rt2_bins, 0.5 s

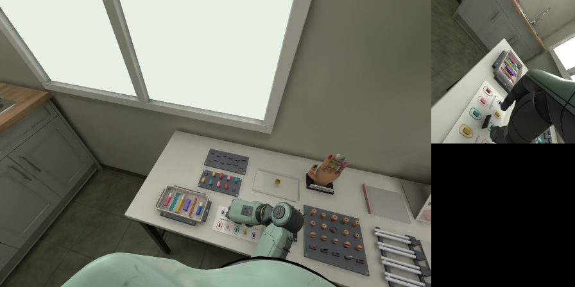R 371 174 58, 22 14 -96, -39 92 4, 22, tips 20 28 149, 20 84 150, 8 53 90, -13 49 80. Base. Head 41 49. Camera 89 52 847, 50 44 -75, 66 -75 0

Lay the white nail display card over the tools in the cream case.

0 127 127 117 128 128 128 207 128 128 128 128 128 128 128 128 128 128 128 128 128 128 128 128 128
